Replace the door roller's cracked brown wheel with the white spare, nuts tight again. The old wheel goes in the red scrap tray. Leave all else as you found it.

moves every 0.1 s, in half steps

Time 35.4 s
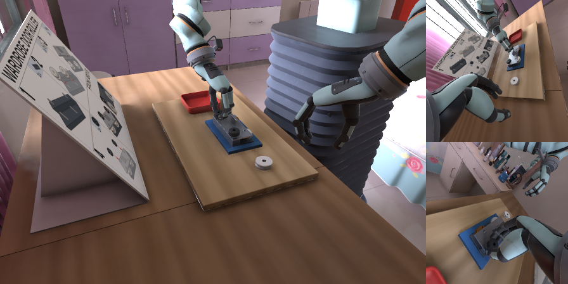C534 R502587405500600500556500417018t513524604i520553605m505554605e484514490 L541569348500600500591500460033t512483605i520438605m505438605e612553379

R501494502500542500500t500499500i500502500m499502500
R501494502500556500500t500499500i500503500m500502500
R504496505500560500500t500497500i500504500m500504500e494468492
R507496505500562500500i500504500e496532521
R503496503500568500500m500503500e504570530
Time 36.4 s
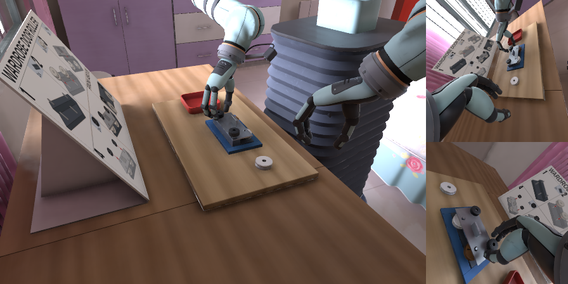C534 R502586404502600500423501436029t513519604i520560606m505560605e491526488 L541569348500600500591500460033t512483605i520438605m505438605e612553379

R501498504503616503500e581542434
R504498505503600503500
R504500505503582503500
R502500506501558502500e545498458
R502500506501536502500e522482469
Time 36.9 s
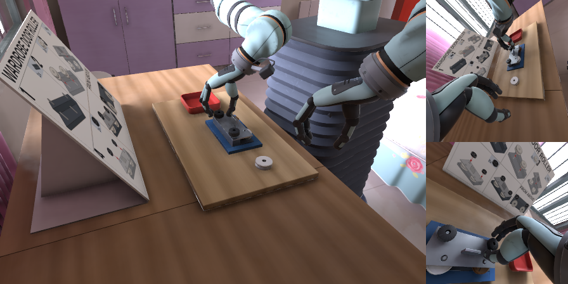C534 R502586404500600499401500516030t513518604i520560605m505561605e508533474 L541569348500600500591500460033t512483605i520438605m505438605e612553379

R501498504501518502500
R501498504
hold
hold
Rt499503500i500498500m500497500
R501496504500498497500t499505500i500496500m500495500
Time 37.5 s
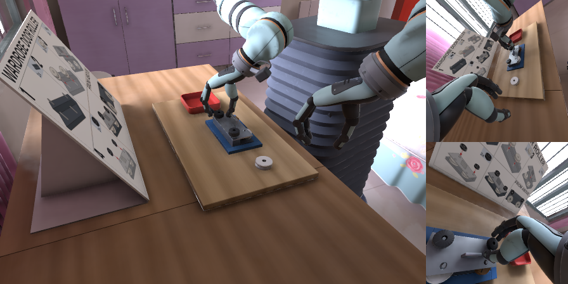C534 R502587405499600500403499524029t513519604i520560605m505560605e509531471 L541569348500600500591500460033t512483605i520438605m505438605e612553379

Ri500496500m500495500
Rt500504500i500496500m500494500
Rt500504500i500496500m500499500
R501496502500498500500i500496500
Rt500501500i500499500m500497499
